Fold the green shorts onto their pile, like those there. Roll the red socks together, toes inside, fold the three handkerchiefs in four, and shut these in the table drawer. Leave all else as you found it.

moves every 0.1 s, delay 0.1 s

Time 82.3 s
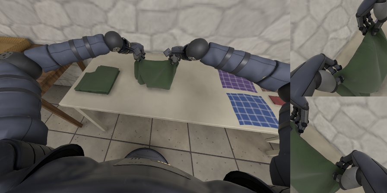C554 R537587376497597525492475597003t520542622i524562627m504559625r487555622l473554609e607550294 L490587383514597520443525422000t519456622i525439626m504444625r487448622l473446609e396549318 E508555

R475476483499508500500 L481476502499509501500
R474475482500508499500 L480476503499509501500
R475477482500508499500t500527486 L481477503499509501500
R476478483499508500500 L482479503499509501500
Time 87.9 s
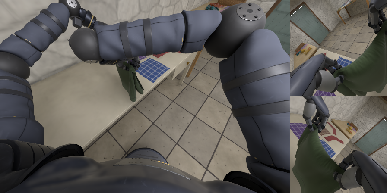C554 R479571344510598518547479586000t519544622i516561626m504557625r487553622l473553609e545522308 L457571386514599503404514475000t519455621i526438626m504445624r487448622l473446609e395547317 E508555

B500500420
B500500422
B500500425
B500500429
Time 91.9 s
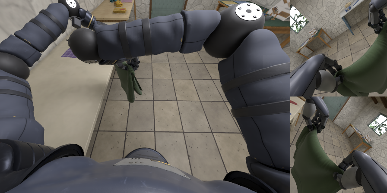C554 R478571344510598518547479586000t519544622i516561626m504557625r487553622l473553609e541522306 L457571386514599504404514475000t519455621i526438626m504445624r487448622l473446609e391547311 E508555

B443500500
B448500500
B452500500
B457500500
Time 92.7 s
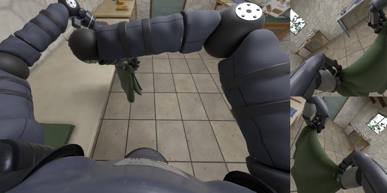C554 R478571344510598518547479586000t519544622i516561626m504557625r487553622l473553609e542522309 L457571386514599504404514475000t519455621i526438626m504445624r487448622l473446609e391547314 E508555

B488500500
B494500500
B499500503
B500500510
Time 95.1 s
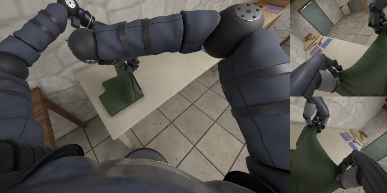C554 R478571344510598518546479586000t521544622i515561626m504556624r487552622l473553609e540522310 L456571386514599504404514474000t518455621i526439626m504445624r487448622l473446609e389547311 E508555

B500500547
L502499499 B500500539
R502499500 B500500531
L502499500 B500500523
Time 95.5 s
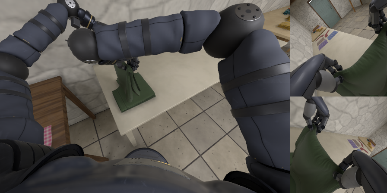C554 R478571344510598518546479586000t521545622i515561626m504556624r487552622l473553609e541522310 L457571386514599504404514474000t518455621i526439626m504444624r487448622l473446609e390547313 E508555

B500500514
R502500499 L502499500
hold
hold
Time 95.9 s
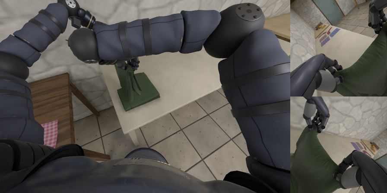C554 R478571344510598518546479586000t521545622i515561626m504556624r487552622l473553609e542522309 L457571386514599504404514474000t518455621i526439626m504444624r487448622l473446609e391547314 E508555

R501499500
R500499500500501500500
hold
L500500500
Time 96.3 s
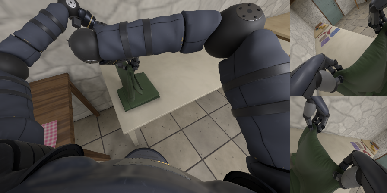C554 R478571344510598518546479586000t521545622i515561626m504556624r487552622l473553609e542522309 L457571386514599504404514474000t518455621i526439626m504444624r487448622l473446609e391547314 E508555

hold
hold
hold
hold
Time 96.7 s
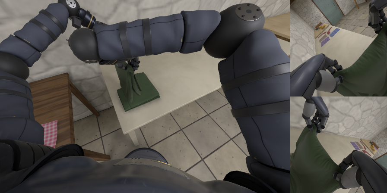C554 R478571344510598518547479586000t521545622i515561626m504556624r487552622l473553609e542522309 L457571386514599504404514474000t518455621i526439626m504444624r487448622l473446609e391547314 E508555

hold
hold
hold
hold
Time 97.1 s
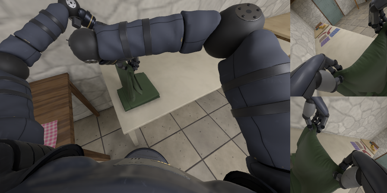C554 R478571344510598518547479586000t521545622i515561626m504556624r487552622l473553609e542522309 L457571386514599504404514474000t518455621i526439626m504444624r487448622l473446609e391547314 E508555

hold
hold
hold
hold
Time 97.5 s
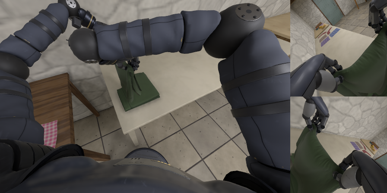C554 R478571344510598518547479586000t521545622i515561626m504556624r487552622l473553609e542522309 L457571386514599504404514474000t518455621i526439626m504444624r487448622l473446609e391547314 E508555

hold
hold
hold
hold
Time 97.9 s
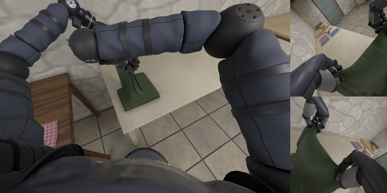C554 R478571344510598518547479586000t521545622i515561626m504556624r487552622l473553609e542522309 L457571386514599504404514474000t518455621i526439626m504444624r487448622l473446609e391547314 E508555

hold
hold
hold
hold
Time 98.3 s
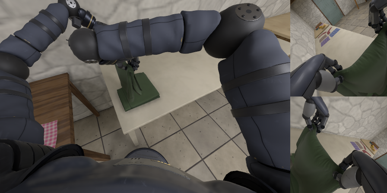C554 R478571344510598518547479586000t521545622i515561626m504556624r487552622l473553609e542522309 L457571386514599504404514474000t518455621i526439626m504444624r487448622l473446609e391547314 E508555

hold
hold
hold
hold
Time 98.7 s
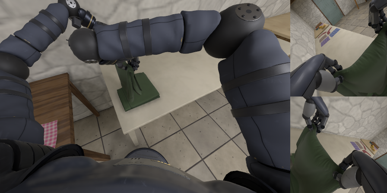C554 R478571344510598518547479586000t521545622i515561626m504556624r487552622l473553609e542522309 L457571386514599504404514474000t518455621i526439626m504444624r487448622l473446609e391547314 E508555

hold
hold
hold
hold
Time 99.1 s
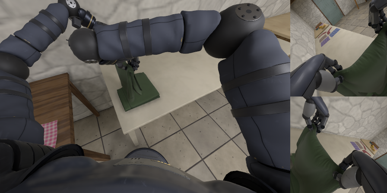C554 R478571344510598518547479586000t521545622i515561626m504556624r487552622l473553609e542522309 L457571386514599504404514474000t518455621i526439626m504444624r487448622l473446609e391547314 E508555

hold
hold
hold
R494502499497499501500 L494502498500501502500
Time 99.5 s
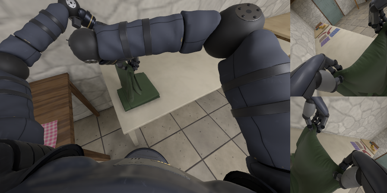C554 R478571344510598518547479586000t521545622i515561626m504556624r487552622l473553609e542522309 L457571386514599504404514474000t518455621i526439626m504444624r487448622l473446609e391547314 E508555

R487505498495498503500 L487505497499502503500
R484506498494497503500 L484506497499503503500
R484506498494497503500e492499498 L484506496499503504500
R485506498494497504500e492495497 L485506496499503504500
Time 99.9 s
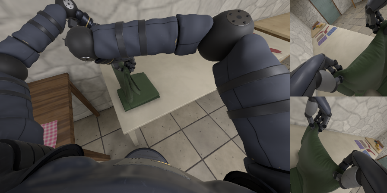C554 R472574343506599510544489589000t521545622i515561626m504556624r487552622l473553609e539524309 L450574385509600502403509478000t518455621i526439626m504444624r487448622l473446609e390548313 E508555

R487506498494498504500e493498498 L486506496499503504500
R492510499495499503500 L492510498499502505500
R497516500495500502500 L497516499499500505500
R499519500495501502500 L500519500499500505500
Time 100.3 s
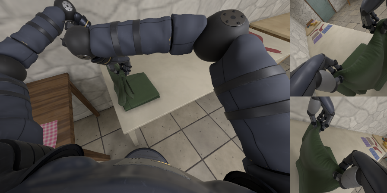C554 R468579342501600502542498591000t521545622i515561626m504556624r487552622l473553609e537526310 L446579384502600500402502481000t518455621i526439626m504444624r487448622l473446609e390548313 E508555

R500519500495502503500 L500518500499500505500
R500518500495502503500e502518505 L501518499499500505500
R501517500495502502500e503519505 L502518499499500506500
R508515503497505502500e506513504 L509515503499501505500
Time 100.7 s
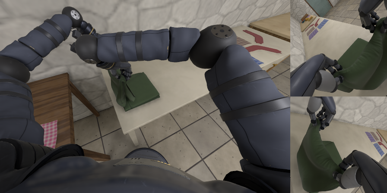C554 R467587342497600494545506589000t521544622i515561626m504556624r487552622l473553609e538533312 L446587384494600499402494481000t518455621i526439626m504444624r487448622l473446609e391550314 E508555

R515513508498508501500 L515512507500502503500
R519511510498509501500 L519511509500502502500
R519510509498509501500 L519510510500502502500i494522491
R519509509499507501500 L519509509500502502500e518499512
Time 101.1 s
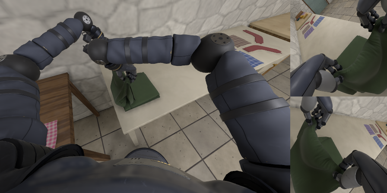C554 R474592346494600492556510583000t521544622i515561626m504556624r487552622l473553609e542536313 L453592387490600498402490483000t518455621i526439626m504445624r487448622l473446609e397551318 E508555

R519507510499506500500 L518507509500502501500e518498511
R519506509500505500500 L519505509500502500500
R519506509500504500500 L519506509
R519507509500504500500 L519507510501501500500
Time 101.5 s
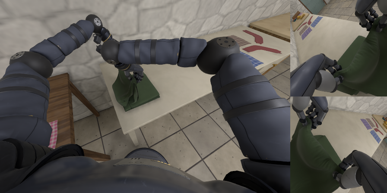C554 R483596350493599492562511578000t521544622i515561626m504556624r487552622l473553609e548539314 L461596391490599498402489486000t517455621i524438626m504445624r487448622l473446609e406552323 E508555

R517506509500505500500 L517506509501502500500
R511503505 L510503505
R504501501
L500499499
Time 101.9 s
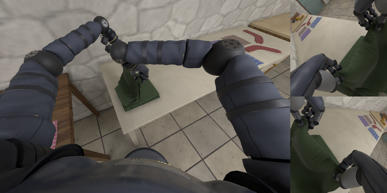C554 R487598352493599492565511575000t521544622i516561626m504556624r487552622l473553609e551540314 L466598394489599499401489488000t517455621i524438626m504445624r487448622l473446609e411553325 E508555

hold
hold
hold
R501499500 L501499500
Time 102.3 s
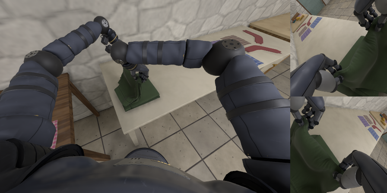C554 R487598352493599492565511575000t521544622i516561626m504556624r487552622l473553609e551540314 L466598394490599499401490488000t517455621i524438626m504445624r487448622l473446609e411553325 E508555

R501499500 L501499500
hold
hold
R509506502501500499500 L509506502500499499500
R518513504502500498500 L518513505500498497500
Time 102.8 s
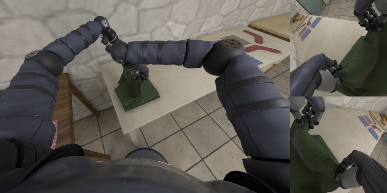C554 R489599353494600493565509575000t521544622i516561626m504556624r487552622l473553609e553540314 L468599395490600499401490487000t517455621i524438626m504445624r487448622l473446609e412553326 E508555

R522516505502500498500 L522517506500498497500
R522516506502500498500 L522516506501499497500
R521516505502500498500 L520515505501499497500
R520515504502500498500 L519515505501498497500
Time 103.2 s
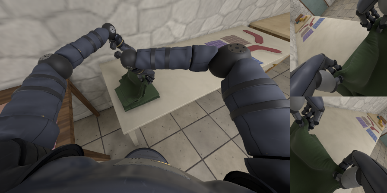C554 R498606355497600496565505576000t521544622i516561626m504556624r487552622l473553609e559543314 L477606397495600499401495485000t517455621i524438626m504445624r487448622l473446609e418558327 E508555

R518516503503500498500 L518517504501498497500
R516518503503500498500 L516518504501498497500
R514519504503501497500 L514519504501499496500
R513518506503501497500e506515500 L513518506501499496500e512508501
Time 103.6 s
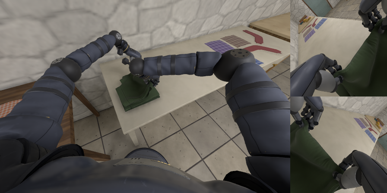C554 R506614357500600500565500576000t521545622i516561626m504556624r487552622l473553609e564547314 L484614399500600500402500483000t517455621i524438626m504445624r487448622l473446609e423563328 E508555

R513518506503500498500 L512519506501498496500
R513518506503500498500 L512518506501498496500
R510516504503500497500 L510516505501499497500
R507515503 L507514504501499497500
